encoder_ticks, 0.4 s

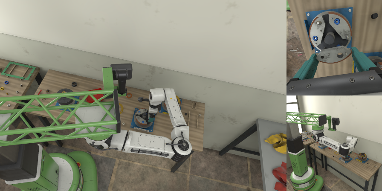R joints 21 83 -97 114 -99 86 -73, 643 226 100, 0 0 -100, 25 97 0, 89. Torso joints 420. Base. Camera 374 -378 1313, 16 52 -84, 98 -15 10
2292,2996,941,3341,920,3028,1223,89,420,0,0,2048

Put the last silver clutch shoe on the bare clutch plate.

2292,2988,929,3337,908,3020,1222,81,420,0,0,2048
